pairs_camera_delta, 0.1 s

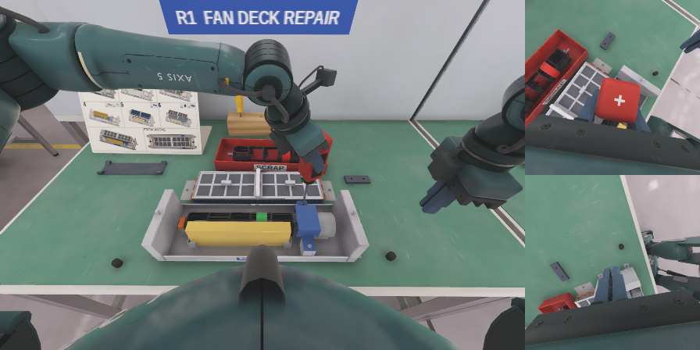R 319 57 374, 0 68 73, -18 72 -67, 4. L 104 -34 410, 47 46 75, 37 68 -64, 42. Base. Head 0 47. Camera 495, 0 -68 -73

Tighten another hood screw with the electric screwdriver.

R: position x=+0 y=+0 z=+1 grip=+3 | L: position x=+0 y=+3 z=+4 rotation rx=+0.0 ry=-0.1 rz=+0.1 grip=-10 | base forward=+0 left=+0 turn_left=+0.0 | head pan=+0.1 tilt=-0.1
